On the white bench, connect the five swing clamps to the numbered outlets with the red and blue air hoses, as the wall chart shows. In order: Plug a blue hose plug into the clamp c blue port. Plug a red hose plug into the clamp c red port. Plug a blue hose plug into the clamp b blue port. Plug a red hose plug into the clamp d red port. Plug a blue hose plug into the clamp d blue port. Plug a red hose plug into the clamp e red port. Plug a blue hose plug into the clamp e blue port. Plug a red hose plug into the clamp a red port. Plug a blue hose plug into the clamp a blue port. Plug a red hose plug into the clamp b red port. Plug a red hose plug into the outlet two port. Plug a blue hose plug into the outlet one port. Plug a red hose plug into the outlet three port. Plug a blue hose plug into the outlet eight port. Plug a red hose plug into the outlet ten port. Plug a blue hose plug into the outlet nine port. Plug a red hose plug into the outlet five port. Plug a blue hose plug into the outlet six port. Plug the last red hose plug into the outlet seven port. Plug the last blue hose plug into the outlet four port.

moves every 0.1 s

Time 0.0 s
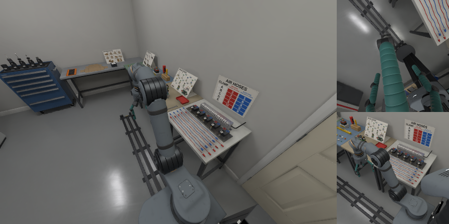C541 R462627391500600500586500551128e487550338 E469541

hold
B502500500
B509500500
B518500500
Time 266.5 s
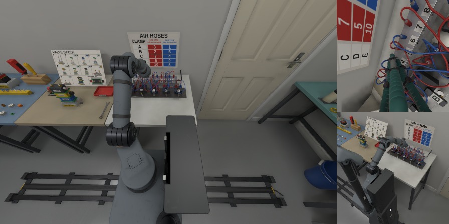C552 R458644468503569572587534464015e452564362 E411552

R500506500
R500506500
R500506499
R500508499
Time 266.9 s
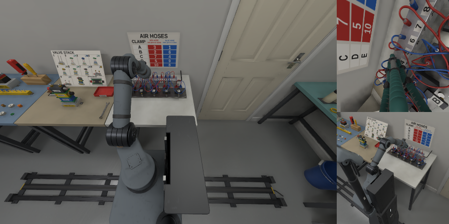C552 R458645468503568573587534464015e452565363 E411552

R500510499
R500511499
R500513499498500500500
R500515498
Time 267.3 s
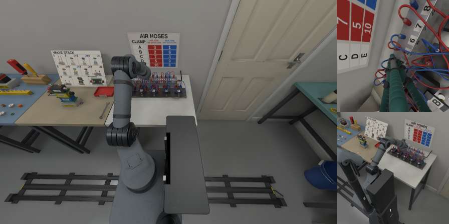C552 R458646468503567574587535465015e452565364 E411552

R500517498497500500500
R501518498
R500520498
R500520499
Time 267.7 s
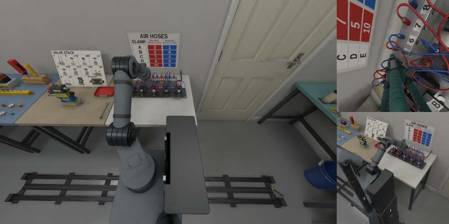C552 R458647469503567575587535465015e452566365 E411552

R500521498
R500523498
R500503503499500500500
hold
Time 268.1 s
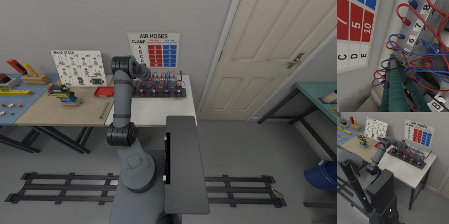C552 R458647468503566575587535466015e453566364 E411552

hold
hold
hold
hold
R500501502
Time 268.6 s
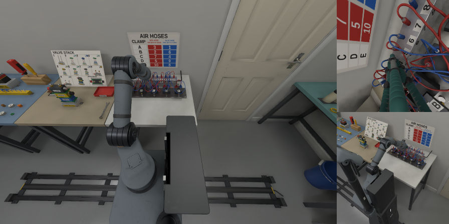C552 R458647468503566575587535466015e453566364 E411552

R500500502
hold
hold
R499499502501500500510
R499499501501500500506
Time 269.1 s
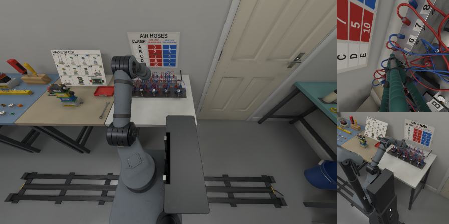C552 R458647468503567575587535465016e453565364 E411552

hold
hold
hold
hold
hold
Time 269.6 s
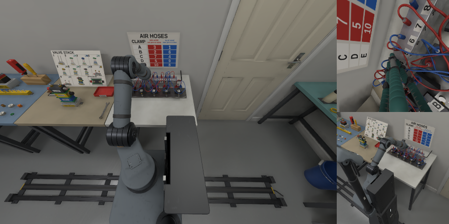C552 R458647468503566575587535466021e452565363 E411552

R499498497
R499495494
R500491490
R500487487
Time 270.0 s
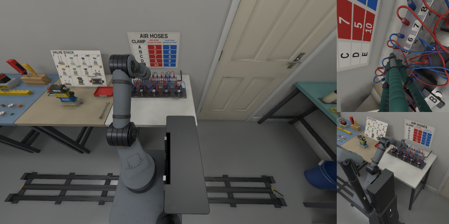C552 R458644465503566575587535466022e453563361 E411552

R499481482
R499474479499498498500
R501465482498490490500
R503460486498483482500
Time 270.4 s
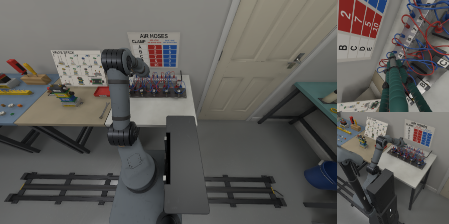C552 R457631457503566575593525474022e453553352 E411552

R506464481497479478500
R507471472497477477500
R509478465497477477500
R509483463497478478500
